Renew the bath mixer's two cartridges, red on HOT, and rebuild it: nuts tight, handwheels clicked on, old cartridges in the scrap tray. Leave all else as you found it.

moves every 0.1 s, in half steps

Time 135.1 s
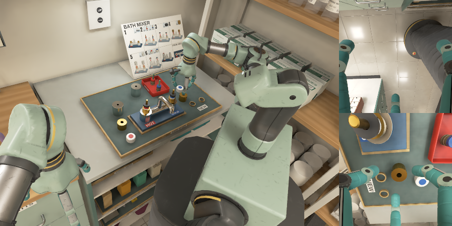C544 R539675481500600499495501600064t500460646i535520647m465520646e608616467 L452633312500600500542500591142t500582647i571459647m429459647e453590244

R524564528
hold
hold
hold
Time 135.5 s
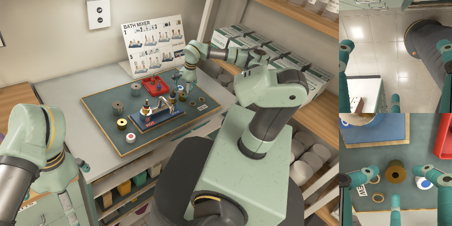C544 R542683485501600499494501600064t500460646i535520647m465520646e610617467 L452633312500600500542500591142t500582647i571459647m429459647e453590244

hold
hold
R501512497t500504500i496497500m504498500
R500528496
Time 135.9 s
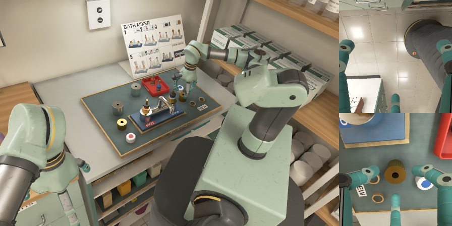C544 R542684485500600500494500600061t500462646i533519647m467520646e610617467 L452633312500600500542500591142t500582647i571459647m429459647e453590244

R502538495t500504500i496497500m504498500
R503536496t500504500i496498500m504497500
R501524497501500502500t500504500i496498500m504497500
Rt500504500i496498500m504498500
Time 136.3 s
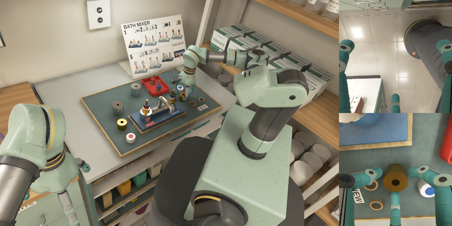C544 R542689485500600500495500600051t500466646i529517647m471517646e610618467 L452633312500600500542500591142t500582647i571459647m429459647e453590244

R501504497t500504500i496498500m504498500
Rt500504500i496498500m504498500
Rt500504500i496498500m504498500
Rt500504500i496498500m504498500
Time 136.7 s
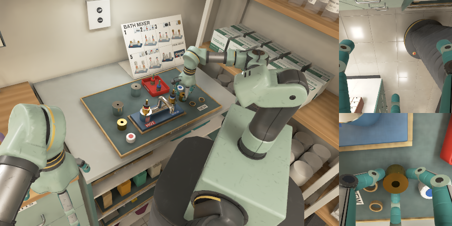C544 R542690485500600500494500600040t500472646i524514647m476514647e610618467 L452633312500600500542500591142t500582647i571459647m429459647e453590244

Rt500504500i496497500m504498500
Rt500501500i498499500m501499500
Rt500506498i491495496m508495497
R501492497t500512495i483491492m516491492
R500470496500498500500t500516493i479488489m521488489
R498438492500494500500m520489490
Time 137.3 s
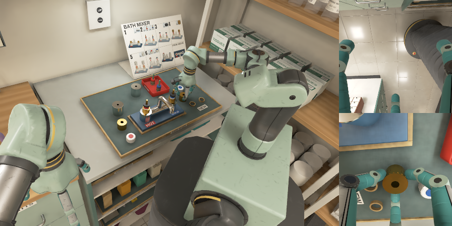C544 R542689485500600500494500600036t500474646i522513646m477513646e610618467 L452633312500600500542500591142t500582647i571459647m429459647e453590244

R490390483500488500500
R480352468500478500500i481489490
R465328449500466500500
R449324428500452500500e445452517 Le499498503
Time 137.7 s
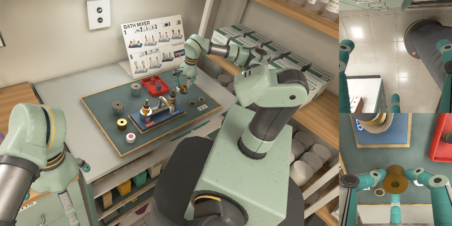C544 R541675482500600500488500599036t500474646i522513646m477513646e609616467 L452633312500600500542500591142t500582647i571459647m429459647e453590244

R434340406500440500500
R426370395502432499500
R432434398502434499500
R444504416501446497500
